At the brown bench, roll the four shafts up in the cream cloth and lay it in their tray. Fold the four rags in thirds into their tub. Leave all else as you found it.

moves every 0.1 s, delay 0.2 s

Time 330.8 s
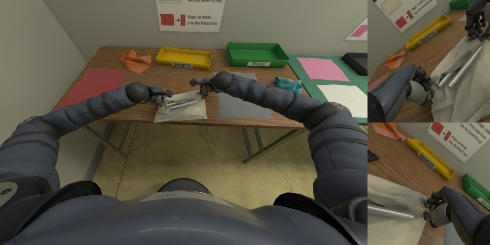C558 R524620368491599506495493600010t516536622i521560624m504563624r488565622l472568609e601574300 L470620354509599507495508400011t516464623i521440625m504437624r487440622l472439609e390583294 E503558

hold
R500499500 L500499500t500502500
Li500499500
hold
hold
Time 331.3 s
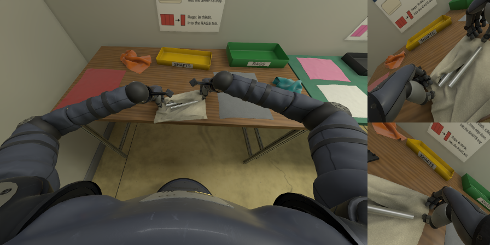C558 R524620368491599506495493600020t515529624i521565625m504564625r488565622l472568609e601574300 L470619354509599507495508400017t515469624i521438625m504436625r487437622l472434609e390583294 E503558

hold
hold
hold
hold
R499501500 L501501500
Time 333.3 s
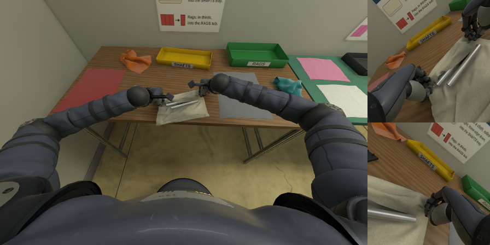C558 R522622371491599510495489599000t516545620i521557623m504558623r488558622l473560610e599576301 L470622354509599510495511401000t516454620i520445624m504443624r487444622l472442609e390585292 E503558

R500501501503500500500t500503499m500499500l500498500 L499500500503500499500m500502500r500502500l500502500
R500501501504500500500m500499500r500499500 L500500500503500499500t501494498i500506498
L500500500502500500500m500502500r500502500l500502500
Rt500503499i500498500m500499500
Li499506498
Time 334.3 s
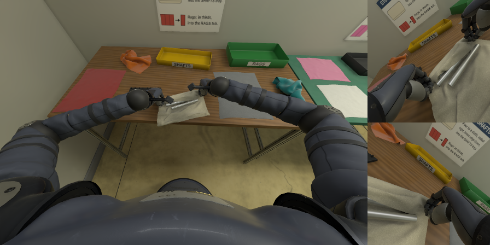C558 R522622372491598516494484599000t516547621i521556624m504556624r488555622l472557610e600577300 L470622354509598515495516401000t515453621i521445625m504446624r487448622l472446609e389586291 E503558

Rt501505498
R501501500i500495498m500497499r500499500l500498500 L500499500m500502500
R501499500 L500498500
R500497500 L500496500t501494498i499507498
R500496501 L500495500l500501500
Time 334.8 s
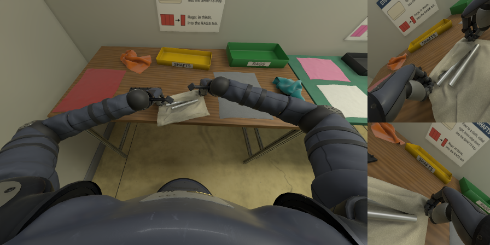C558 R523622372491598516494484599000t516547621i521555624m504555624r488553622l472555610e600577300 L470621354509598515495516401000t515453621i522445625m504446624r487449622l473447609e389585291 E503558

R500494501m500499500 L500495501r500501500
R500493501 L500494502t502493497i499508497m500502499
R500492501 L500492503t502492497l500501500
R500492502 L500492503
R500491502 L500492503r500499500l500499500
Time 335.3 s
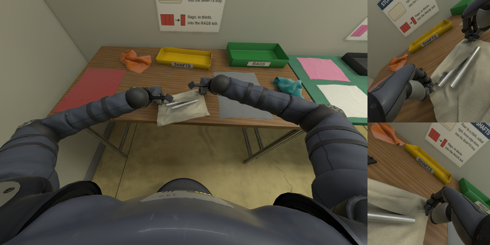C558 R523619372491598516495484599000t515547621i521556624m504553624r488553622l472554609e600575300 L470619354510598515495516401000t515453621i521446625m504447624r487450622l473448609e389584292 E503558

R500492502t501505498 L500492503
R500493501 L500493502
hold
R500499500 L501499500
hold
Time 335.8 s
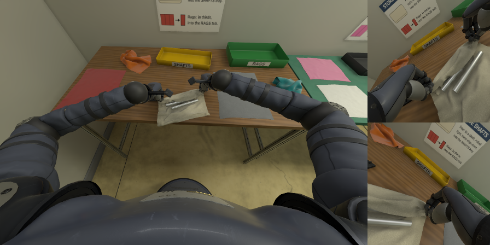C558 R523615373491598516494484599000t515547621i521556624m504553624r488553622l472554609e600574301 L470615356509598515495516401000t515453622i521446625m504447624r487449622l473447609e389583293 E503558

hold
R502502501500501500500 L501502504
R504504502 L502504507500501500500
R505505502500502500500e502500499 L504504508
R505505502e501499500 L504504508500502500500
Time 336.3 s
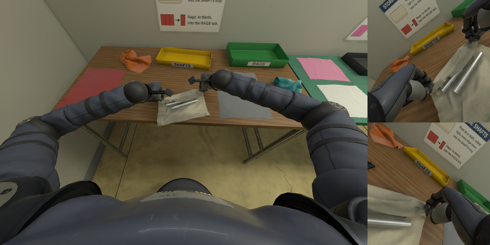C558 R523616373491598516495484599000t515547621i521556624m504553624r488553622l472554609e600574301 L470615357509598515495516401000t515453622i521446625m504447624r487449622l473447609e390583293 E503558

R504505503500502500500e502500499 L504504509
R504504503 L503503510501501500500
R504503503500501500500 L503502511501501500500e503497505
R505502504500501500500 L503502512500502500500
R505502505500501500500 L503501513
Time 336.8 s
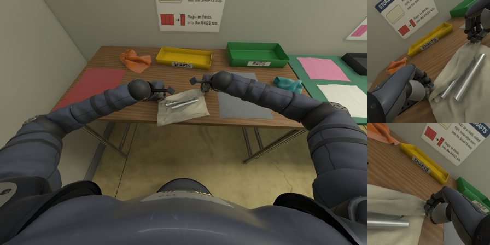C558 R525618374491598516498484599000t515547621i521556624m504553624r488553622l472554609e600574300 L472617362510598516492516402000t515453622i521446625m504447624r487449622l473447609e392583296 E503558

R504501506500501500500 L503501514
R504501506500502500500 L502501515500501500500
R504501505 L502501514
R504501505 L503501514501501499500
R504501506500501500500 L503501514501501500500
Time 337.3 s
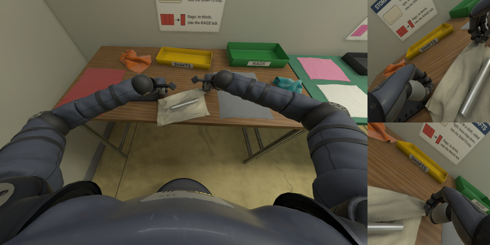C558 R528619377491598516500484599000t515547621i521556624m504553624r488553622l472554609e600574300 L473618369510598515490516402000t515453622i521446625m504447624r487449622l473447609e395583298 E503558

R504500506 L503501514500501500500
R503500506 L502501514
R503500506t500494504i500498501m500498501r500495500l500495500 L502501514
R502500506r500498500l500499500 L502500514
R502500506t500496503i500497501m500497501 L502500513501501500500
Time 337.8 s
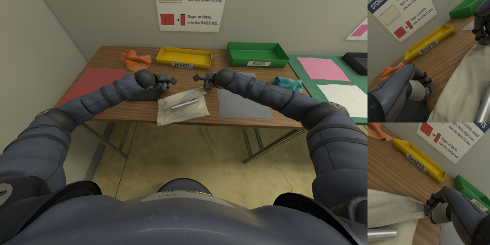C558 R530619380492598516501484599000t515547621i521556624m504553624r488553622l472554609e600574301 L475618376511598515488516402000t515453622i521446625m504447624r487449622l473447609e399583301 E503558

R502500506t500498500i500497500m500501500 L502500513
R502500506t501507498i499496499m500498500 L502501514
R502500506t501513495i499493497m500496498 L502501514
R502501507t502516494i499492496 L502501514500501500500
R502501506 L503501513
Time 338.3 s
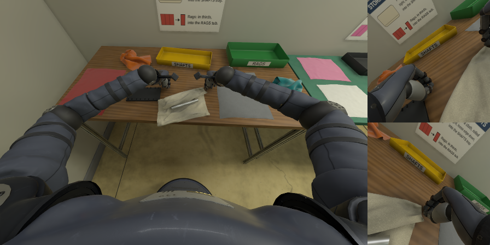C558 R531620384492598516501484599000t515543624i521553626m504551625r488551622l472553609e599574301 L476619384511598515487516402000t515453622i521446625m504447624r487449622l473447609e403583305 E503558

R501500503t502513495 L501500508
hold
hold
hold
R497489498 L492488497t502493497e491491499
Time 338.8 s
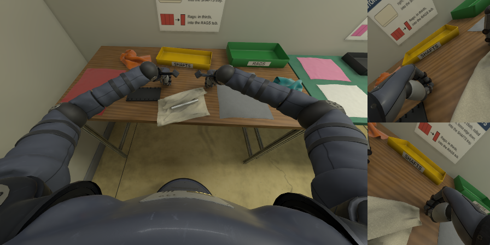C558 R531620386492598516501484599000t514546623i521554625m504550625r488551622l472553609e598574302 L477619389511598515486516402000t515453622i521446625m504447624r487449622l473447609e405582306 E503558

R494479496t502507497i500494498m501499499r500502500l500501500 L483477494t501497499i499505498m501500500r500498500l500498500
R489477494499497499500t501493501i500505500m500507501r500510500l500505500 L475476490500503500500t501508502i500498500m500495501r500493500l500494500
R485484491497494498500t500492501i500502500m500506500r500506500 L473482488499506500500t500511503i500496500m500494501l499492500
R482489491496492497500t500484501i500511500m500514501r500512500l500510500e494488507 L471487488499508500500t500516502i500490500m500490500r501493499l500489500
R480494490495492497500t500493501i500503500m500504500r500502500l500505500 L471491487499508500500t500508501i500496500m500496500r500496500l500495500
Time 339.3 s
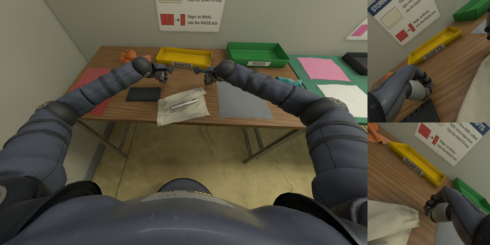C558 R528613384492599515498485599000t515543623i521556625m504554625r488556622l472556609e597570304 L469611386511598515484516403000t515457623i521445625m504444625r487445622l473443609e396577302 E503558

R477496488496492498500t500489500i500510500m500509500r500509500l501508500 L472494486499508500500t500510500i500492500m500493500r500491500l500492500
R475498486496493498500t500496500i500503500m500502500r500503500l500505500 L474494485500508500500t500506500
R472499484496492497500t500489500i500511500m500511500r500509500l500512500 L479495485500507500500
R469501482497491497500t500497500i500503500m500503500r500503500l500504500 L483497484499506500500
R466503480497491498500t500490500i500509500m500510500r500510500l500510500 L487499484499506500500
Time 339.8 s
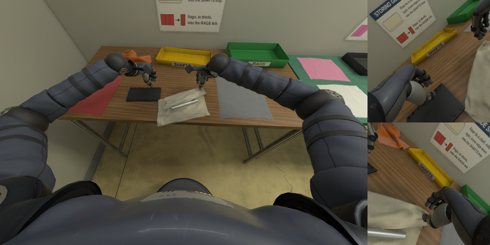C558 R516610377495600506484493598022t515529624i521565625m504565625r488566622l472567610e591567308 L455607378513598513470516406023t515472624i521434625m504434625r488434622l472431609e383572292 E503558

R465504479497491498500t500497500i500502500m500503500r500503500l500503500e482499508 L488500484500505500500
R464505479497490498500t500489500i500510500m500510500r500510500l500510499e479498509 L489500483500505500500
R466504480498491498500t500484500i500516500m500515500r500516500l501512500 L490500484500505500500
R479502487499495499500t500477500i500522500m500518501r500519500l501518498 L494500490
Rt500475499i500525499m500523501r500520500l500518494 L498500496
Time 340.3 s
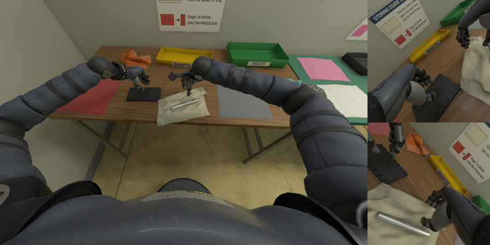C558 R498612366499600500467499594045t515517624i521577625m504577626r487577622l472579609e581567312 L448606369514598511460516410025t515473624i521433625m504434625r488433622l472431609e376569283 E503558

Rt500482498i500518498m500519499r500519499l499515493
hold
R500500500l499506497
Ri500502499l499504498
hold
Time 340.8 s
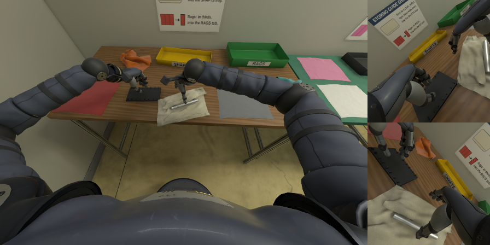C558 R495612364500600500464500593096t515489623i521603625m504605625r487606621l472601604e580567312 L447606368514598511459516410025t515473624i521433625m504434625r488433622l472431609e375569282 E503558

Rl500502499
hold
hold
hold
hold
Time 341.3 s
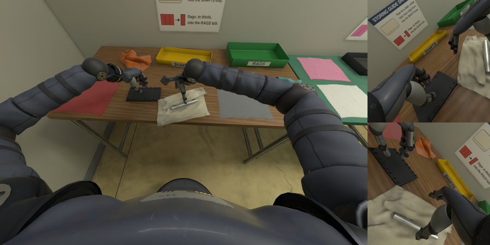C558 R495612364500600500464500593096t515488623i521602625m504606625r487607621l472605602e580568312 L447606368514598511459516410025t515473624i521433625m504434625r488433622l472431609e375569282 E503558

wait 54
R500513500499500500500
R500524500498500499500
R500521500
R500511500
R500506499
R500505499
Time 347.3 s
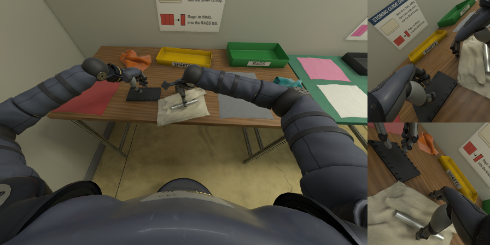C558 R495619364501600498464502593096t515488623i521602625m504606625r487607621l472605602e579571312 L447607368514598511459516410025t515473624i521433625m504434625r488433622l472431609e375569282 E503558

hold
hold
hold
R500500500
Rt500501501i500502499m500499500r500499500l500499501
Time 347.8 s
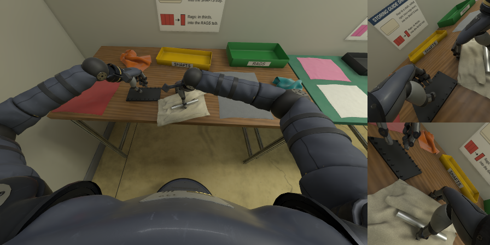C558 R495621364501600498464502593096t515488623i521602625m504606625r487607621l472605602e579572311 L447606368514598511459516410025t515473624i521433625m504434625r488433622l472431609e375569282 E503558

R500500501
R500500502t500503501i500501500m500497500r500497500l500498501
R500500502
R499500502t500503501i500501499m500499500r500495500l500498501
R499500502t500507502i500499501m500498501r500494500l500496502
R499500502t500512502i500496501m500497501
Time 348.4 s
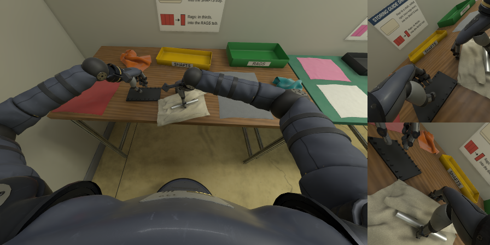C558 R495621365501600498464502593096t515491624i521602625m504603625r487603621l472602603e578572311 L447606368514598511459516410025t515473624i521433625m504434625r488433622l472431609e375569282 E503558

R499500502t501514502i500496501m500496500r500497500l500497502
R499500502t500507501i500498501m500498500
R499500503t500506501i500498501m500498500
Rt500505500i500497501m500497501r500498500l500498501
hold
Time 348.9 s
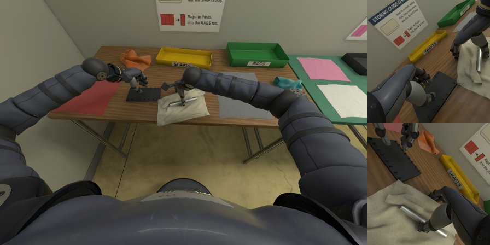C558 R494621366501600498464502593080t515504626i521598627m504599625r488598621l472598606e577572312 L447606368514598511459516410025t515473624i521433625m504434625r488433622l472431609e375569282 E503558

Rm500498500
R500501500t500502500i500499500
Ri500499500r500499500
Rt500502500i500498500m500499500l500499500
Rr500498500
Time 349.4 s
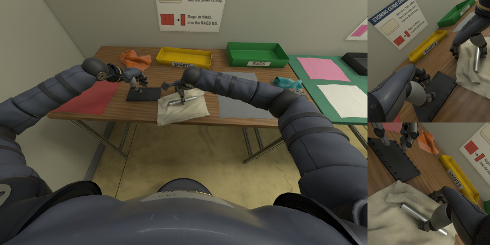C558 R494621366501600498464502593073t515508626i521595627m504597625r488596621l472596607e577572312 L447606368514598511459516410025t515473624i521433625m504434625r488433622l472431609e375569282 E503558

Rm500498500
R500501500i500499499
Ri500500499l500499501
Rt500499499r500499500
R500501499t500497499i500502499r500498500
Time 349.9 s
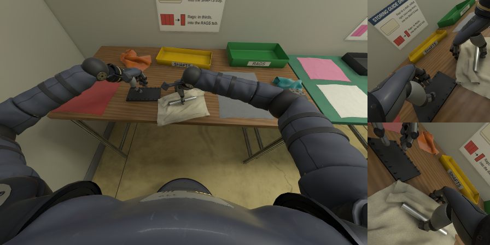C558 R494621366501600499464502593071t515509626i521593627m504596625r488594621l472595607e577572312 L447606368514598511459516410025t515473624i521433625m504434625r488433622l472431609e375569282 E503558

Rt500496499l501498501
Rt500497499i500500499m500498500r500497500l501498501
Rt500490499i500503500m501500500r500505500l500504498
hold
Ri500502500
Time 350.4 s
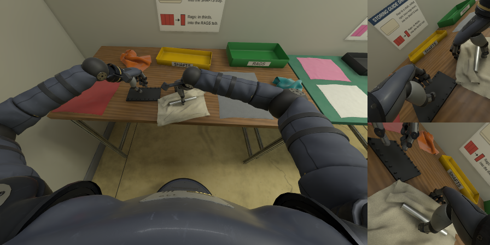C558 R494621366501600499464501593075t515505625i521594625m504596625r488591621l473593608e577572312 L447606368514598511459516410025t515473624i521433625m504434625r488433622l472431609e375569282 E503558

R500501500t500498500
Rl500499500
hold
Rt500501500m500499501r500498500l500498501
R500501501499500500500t500503500i500499500m500499500r500494500l500496502
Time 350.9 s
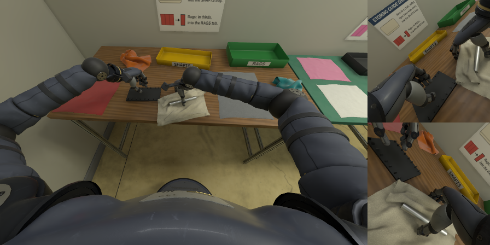C558 R494621366501600499465501593085t515497624i521597626m504597625r488597621l472596606e577572312 L447606368514598511459516410025t515473624i521433625m504434625r488433622l472431609e375569282 E503558

R499501502499501500500t500507501i500497500m500498500
R498501503t500509501i500495501m500497500r500496500
R498501504t500510501i500495501m500496501r500497500l500498501
R499501504t500506500
R499501503t500506500i500497500m500498500r500498500l500498501
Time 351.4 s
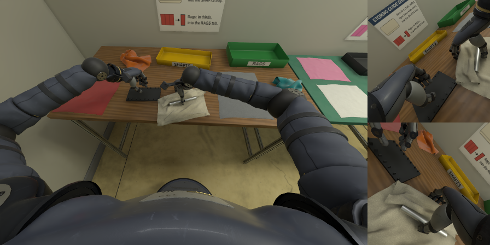C558 R493621367501600498465502594074t515504625i521593626m504594625r488591621l472593608e576572312 L447606368514598511459516410025t515473624i521433625m504434625r488433622l472431609e375569282 E503558

Ri500497500m500498500r500498500
Rt500505500i500497500m500498500r500497500l500497501
R500501501i500496500m500497500r500497500l500497501
Rt500504500r500497500l500497500
Rt500504499i500496499m500497500
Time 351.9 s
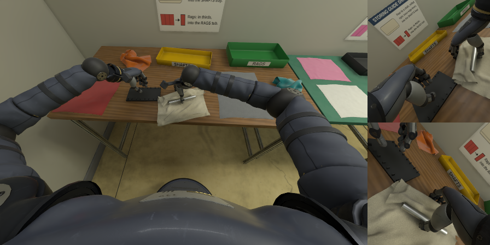C558 R493621368500600498465502594064t515511625i521589626m504590625r488587621l472589609e576572312 L447606368514598511459516410025t515473624i521433625m504434625r488433622l472431609e375569282 E503558

Ri500496499r500497500l500499500
Rt500505499i500495500m500497500r500497500l500498500
R500501500i500495500m500496500r500495500l500496500
Rt500503500i500496500r500495500l500496500
Rt500502500
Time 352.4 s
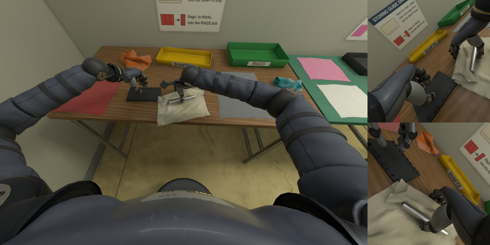C558 R493621368501600498465502594062t515510625i521587626m504587625r488585621l472584609e576572312 L447606368514598511459516410025t515473624i521433625m504434625r488433622l472431609e375569282 E503558

Rt500502500i500498500r500496500l500499500
Rt500502500
hold
Rt500502500
hold
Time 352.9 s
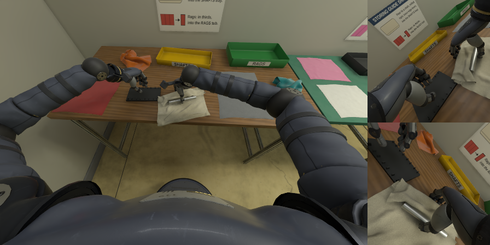C558 R493621368501600498465502594063t515508625i521586625m504585625r488582621l472582609e576572312 L447606368514598511459516410025t515473624i521433625m504434625r488433622l472431609e375569282 E503558

Rt500501500i500499500m500499500r500499500l500502500
Rm500500501r500501500l500504500
R501500501m500499500r500504500l501503500
Rl500503500
R502501502500502500500i501498500l500502500
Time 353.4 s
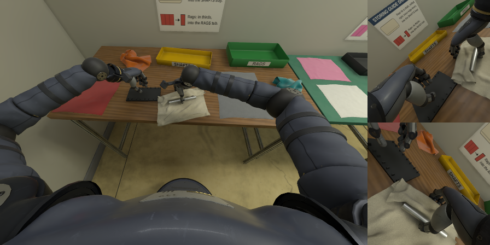C558 R493621368501600498465502594063t515508624i521586625m504585625r487584621l472586609e576572312 L447606368514598511459516410025t515473624i521433625m504434625r488433622l472431609e375569282 E503558

R504500503500503500500t499502500
R505500504500504500500r500499500
R505500504500504500500t499503500
R504500504500504500500m500500501
R504500504500504500500e500496501
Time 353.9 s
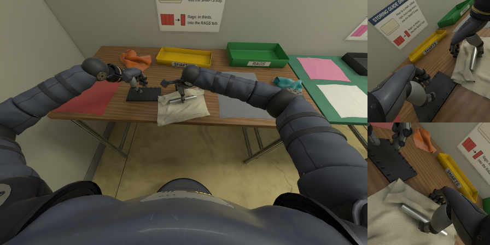C558 R495621369500600498470502595063t515507624i522585625m504585625r488585621l472588609e576572312 L447606368514598511459516410025t515473624i521433625m504434625r488433622l472431609e375569282 E503558

R504501505500503500500t500504500i499499500
R505501506499503500500
R505501506499505500500
R504501507500506500500
R504501508500506500500t500504500m499500500
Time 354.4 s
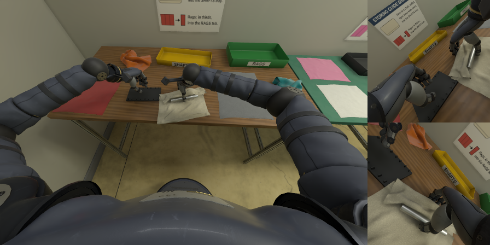C558 R497621372500600498477502597062t515508624i521585625m504585626r488585621l472588609e575571313 L447607368514598511459516410025t515473624i521433625m504434625r488433622l472431609e375569282 E503558

R503501509500506500500t500505500
R503501509500506500500
R503501509500506500500
R504501509500506500500
R504501510500506499500
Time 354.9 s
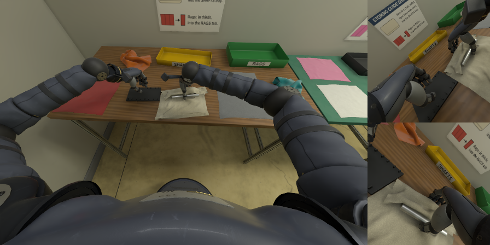C558 R498621376500600498488502599062t515508624i521585625m504585625r488585621l472588609e573571313 L447607368514598511459516410025t515473624i521433625m504434625r488433622l472431609e375569282 E503558

R503501509500506500500t500506499
R503501509500506500500
R504501509500506500500
R504501509500505500500t500506500i501499500
R502501506499503500500
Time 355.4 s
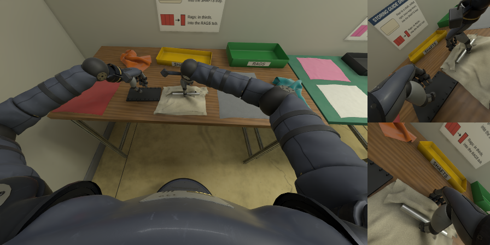C558 R500621381500600498499502600062t515508624i521585625m504585625r488585621l472588609e570571314 L447607368514598511459516410025t515473624i521433625m504434625r488433622l472431609e375569283 E503558

hold
Ri500498500
Rt500506501
Rm501500500
hold
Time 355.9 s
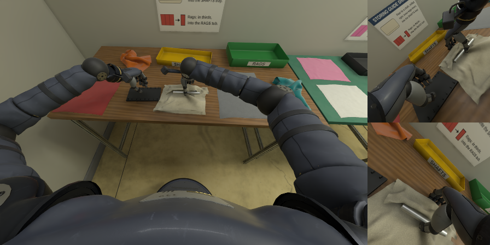C558 R500621383500600497502503600062t515508624i521585625m504585625r488585621l472588609e568571314 L447607368514598511459516410025t515473624i521433625m504434625r488433622l472431609e375569283 E503558

hold
hold
hold
Rt500504500i499497500m500499500r500494500l500494500
Rt501508500i499495500m500498500
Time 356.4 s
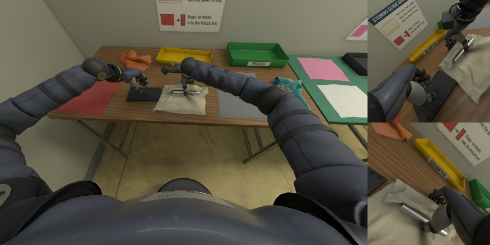C558 R501621383500600497502503600062t515509625i521585625m505585625r488585621l472588609e568571314 L447607368514598511459516410025t515473624i521433625m504434625r488433622l472431609e375569282 E503558

Rt501512499i500493500m500497500
R500501500500500500500
Rm500497500
Rt500510500r500496500l500499500
Rt500507500i500495500
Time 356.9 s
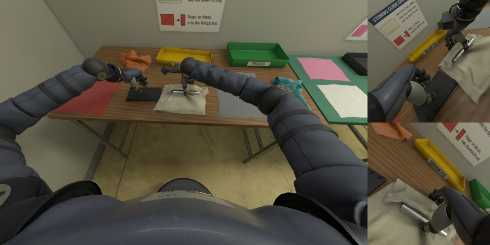C558 R501621383500600498502502600061t515509625i521584625m504584625r487583622l472582609e568571314 L447607368514598511459516410025t515473624i521433625m504434625r488433622l472431609e375569282 E503558

Rt500505500i500496500m500498500
Rt500505500i500497500r500496500
Rt500504500i500498500
Rt500503500m500499500
hold
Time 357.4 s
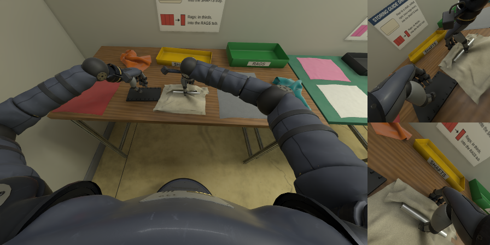C558 R501621383500600498502502600062t515507625i521584625m504584625r487582622l472581609e568571314 L447607368514598511459516410025t515473624i521433625m504434625r488433622l472431609e375569282 E503558

hold
Rt500505500
hold
hold
hold
hold
